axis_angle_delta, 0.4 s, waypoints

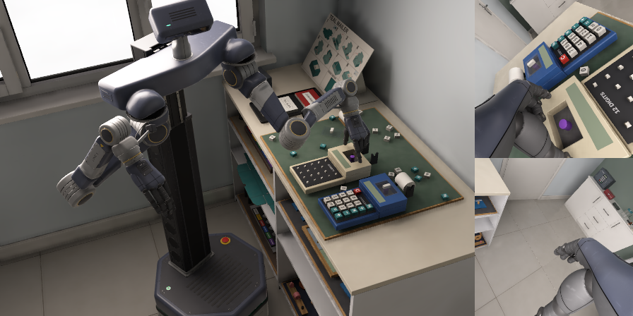R 276 -365 320, 1 0 -100, 100 1 1, 96, tips 15 -12 123, 21 106 124, 4 106 125, -13 107 122, -28 104 102. L 437 419 90, 0 0 -100, -88 48 0, 72, tips 15 12 123, 15 -106 124, 6 -44 75, -10 -41 66, -22 -40 59. Base. Camera 1314 -1035 1406, -56 55 -62, 73 68 -7

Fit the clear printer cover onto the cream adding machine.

right position: 0.0 0.0 0.0
left position: -1.6 1.1 0.0; rotation: 0.01 0.03 1.00 3.8; gripper: 4.3; thumb: 0.0 -2.3 -1.0; index: 0.0 1.8 -0.2; middle: 0.0 0.0 -0.1; ring: 0.0 0.0 -0.1; little: 0.0 0.0 0.0
base: 0.0 0.0 0.0
